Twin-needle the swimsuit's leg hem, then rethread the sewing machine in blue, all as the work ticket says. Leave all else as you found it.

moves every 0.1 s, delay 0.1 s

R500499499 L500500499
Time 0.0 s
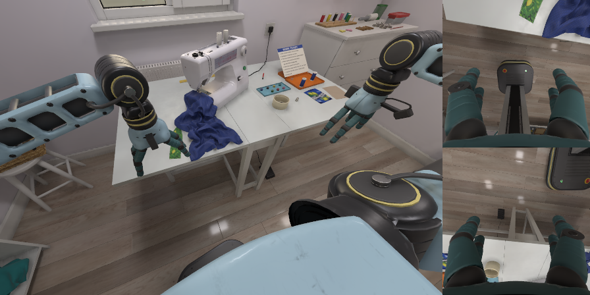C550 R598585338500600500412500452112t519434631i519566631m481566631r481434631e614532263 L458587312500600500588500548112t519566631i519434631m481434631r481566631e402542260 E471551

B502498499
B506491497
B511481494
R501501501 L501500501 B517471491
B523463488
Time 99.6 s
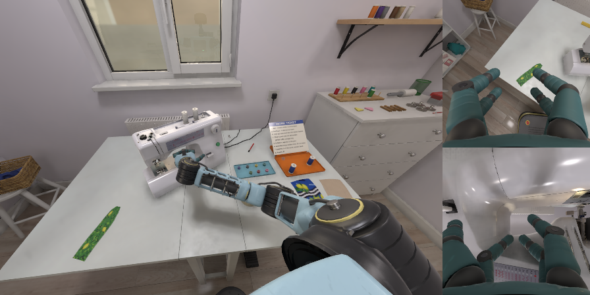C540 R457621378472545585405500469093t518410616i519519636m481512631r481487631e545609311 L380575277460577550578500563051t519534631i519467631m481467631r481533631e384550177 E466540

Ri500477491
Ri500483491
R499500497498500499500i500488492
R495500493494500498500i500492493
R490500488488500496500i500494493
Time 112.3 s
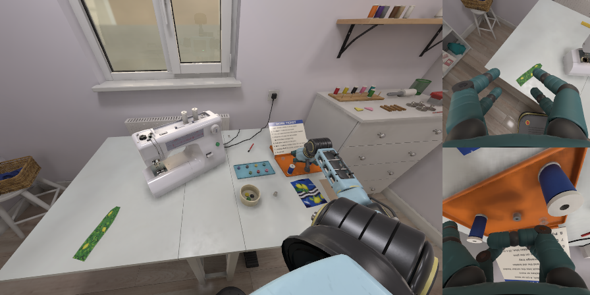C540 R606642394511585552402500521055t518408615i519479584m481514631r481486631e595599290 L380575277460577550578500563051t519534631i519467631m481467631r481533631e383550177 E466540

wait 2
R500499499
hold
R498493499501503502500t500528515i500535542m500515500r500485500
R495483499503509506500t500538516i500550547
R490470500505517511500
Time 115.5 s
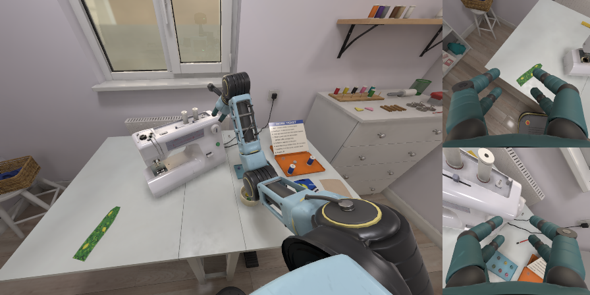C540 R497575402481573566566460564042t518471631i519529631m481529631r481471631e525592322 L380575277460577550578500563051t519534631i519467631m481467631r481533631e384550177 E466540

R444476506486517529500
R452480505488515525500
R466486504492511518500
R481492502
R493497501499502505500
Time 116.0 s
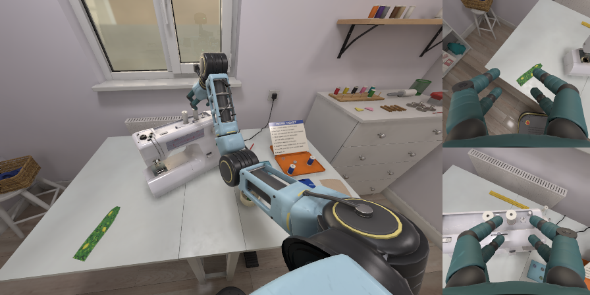C540 R477566405469575558586496551042t518471631i519529631m481529631r481471631e513579322 L380575276460577550578500563051t519534631i519467631m481467631r481533631e384550177 E466540

R500499500500500502500
hold
hold
hold
R502500500
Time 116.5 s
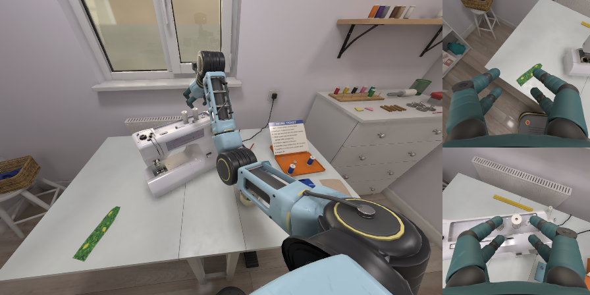C540 R475566405467574558587500550042t518471631i519529631m481529631r481471631e511578322 L380575276460577550578500563051t519534631i519467631m481467631r481533631e384550177 E466540

R503500500
hold
R503500500
hold
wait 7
R498505504
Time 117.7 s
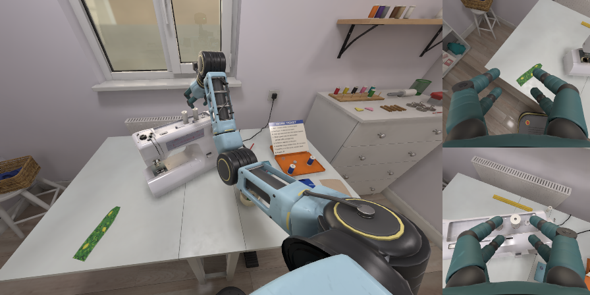C540 R475566405467574558587500550042t518471631i519529631m481529631r481471631e512579322 L380575276460577550578500563051t519534631i519467631m481467631r481533631e384550177 E466540

R495512510
R490520517
R488524521
R488524520
R490522518
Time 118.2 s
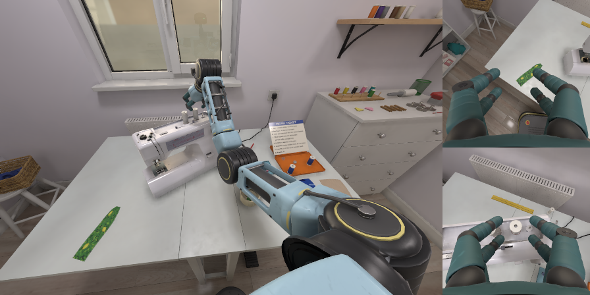C540 R471573412467575558587500550042t518471631i519529631m481529631r481471631e512577322 L380575276460577550578500563051t519534631i519467631m481467631r481533631e384550176 E466540

R493517513
R495512509
hold
R499503501
hold
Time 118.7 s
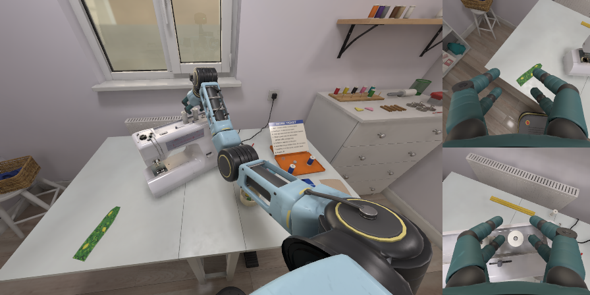C540 R469578416467575558587500550042t518471631i519529631m481529631r481472631e512576323 L380575276460577550578500563051t519534631i519467631m481467631r481533631e384550176 E466540

hold
hold
Rr500498501
hold
Rt500507500i500494500m500494500r500505501
Rt500513500i500488500m500488500r500512500
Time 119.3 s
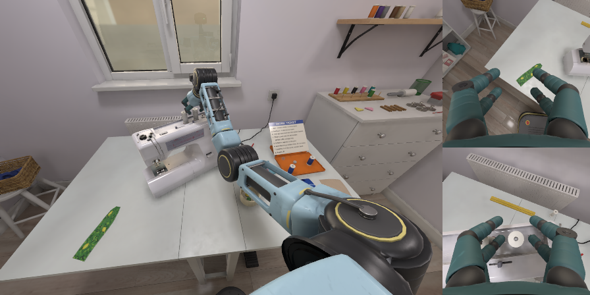C540 R468579416467574558587500550039t518473631i519528631m481528631r481473631e512577323 L380575276460577550578500563051t519534631i519467631m481467631r481533631e384550177 E466540

Rt500509500i500491500m500490500r500508500
Rt500511496i500483494m500482494r500518494
Rt500502500i500496500m500496500r500504500
Rt500511496i500485494m500483493r500518493
Rt500519491i500474486m500468483r500533482
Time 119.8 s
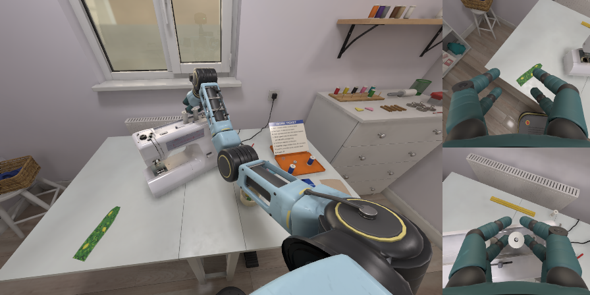C540 R468579416467574558587500550012t518485630i519513629m481519631r481482631e512577323 L380575276460577550578500563051t519534631i519467631m481467631r481533631e384550176 E466540

Rt500522488i500470481m500462477r500537477
R501498500t500491504i500511505m500498500r500501500
R502490500t500489505i500513506
R502481500t500490504r500501501
R502470499i500507502m500496500r500503500
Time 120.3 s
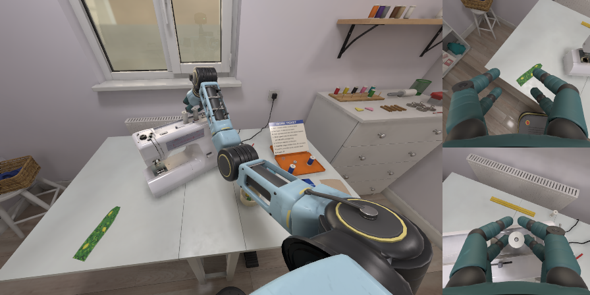C540 R468576416467574558587500550014t518484631i519514631m481519631r481481632e512575323 L380575276460577550578500563051t519534631i519467631m481467631r481533631e384550176 E466540

R503464497m500495500
R514461492r500504499
R528464486500501500500t500501500i500499500m500494499r500505499
R548477479502505501500i500499500m500494498
R562492475504511502500r500506498
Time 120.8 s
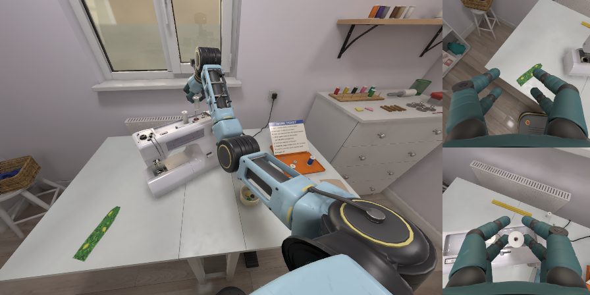C540 R476562412468574559587500549016t518484631i519516631m481518632r481481632e513571325 L380575276460577550578500563051t519534631i519467631m481467631r481533631e384550177 E466540

R567504476506516502500m500494498r500507498
R565510479506520502500m500494498
R563513483507522502500m500493497r500508497
R565515485506523502500
R570519488506522501500r500508497
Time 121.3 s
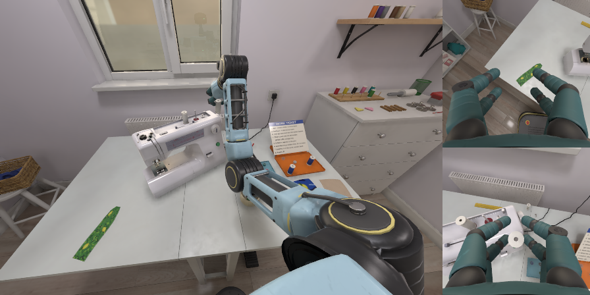C540 R502565404482566573597500524016t518484631i519516631m481518632r481482632e519590320 L380575277460577550578500563051t519534631i519467631m481467631r481533631e384550177 E466540

R576522490504521501500m500492497r500509497e528534488
R579527494502519501500
R580529498500516501500m500491497
R580532502498513500500r500509497
R579532504497511500500m500490497r500510497
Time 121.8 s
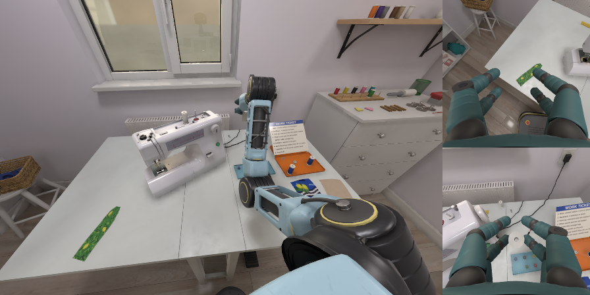C540 R534576402500564577600501499016t518484631i519516631m481518632r481482631e530602315 L380575277460577550578500563051t519534631i519467631m481467631r481533631e384550177 E466540

R579533504497510500500
R579533504497510500500
R579533504497510500500m500489496r500511496e531509496
R578533505496510500500e532506497
R578533505497509500500m500488496
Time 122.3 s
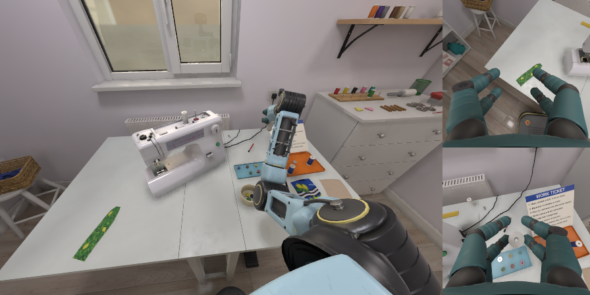C540 R563588404508567574599502487016t518484631i519516631m481518631r481482631e539606314 L380575277460577550578500563051t519534631i519467631m481467631r481533631e384550177 E466540

R578533505497509500500
R578533504497509500500r500512496
R578533504497510500500m500487496
R578533504497510500500
R578533505497510500500m500487495
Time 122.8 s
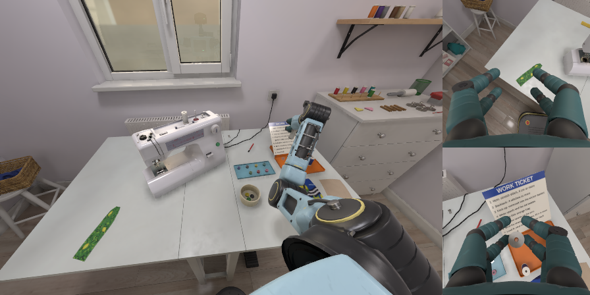C540 R595603406517571569597502475016t518484631i519516631m481518632r481482631e552606314 L380575277460577550578500563051t519534631i519467631m481467631r481533631e384550177 E466540

R577533505497509499500m500486495r500513496
R575534504497509499500
R564540503497508499500
R550546502498507500500m500486495r500514495
R531551501m500485495
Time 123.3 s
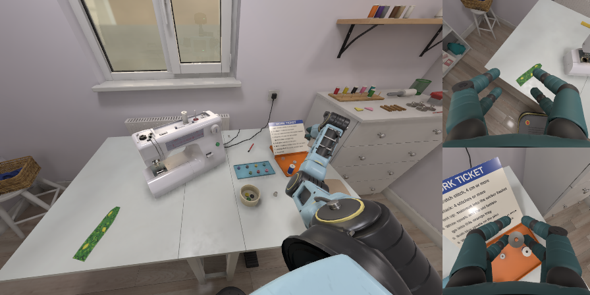C540 R627620409525574562593500462016t518484631i519516631m481518631r481482632e567599316 L380575277460577550578500563051t519534631i519467631m481467631r481533631e383550177 E466540

R516553499
R505549499m500485494r500515495
R501543498
R499531498m500484494r500515494
R500520498r500516494
